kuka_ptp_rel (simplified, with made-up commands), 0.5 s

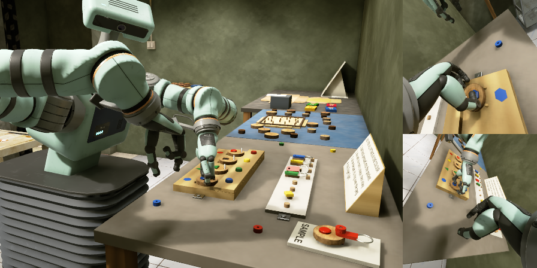R joints 92 107 -64 111 149 -71 -18, 501 -317 915, 0 0 -100, 50 87 0, 18, tips 13 18 105, 13 61 106, 5 36 63. L joints 96 23 -58 95 86 -87 54, 510 -140 824, 0 1 -100, -51 86 1, 15, tips 13 -21 87, 14 -60 92, 5 -37 62. Torso joints 91. Base. Camera 776 -846 1118, -35 91 -23, 93 37 1

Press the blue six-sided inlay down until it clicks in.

R: PTP_REL {A1 0.15, A2 0.47, A3 0.17, A4 0.72, A5 -0.08, A6 0.14, A7 0.34}
L: PTP_REL {A1 2.53, A2 0.81, A3 0.90, A4 0.81, A5 2.94, A6 -1.81, A7 1.56}
L: GRIP(20.6)
L: SET_thumb({thumb_x 1.0, thumb_y 2.0, thumb_z 1.8})
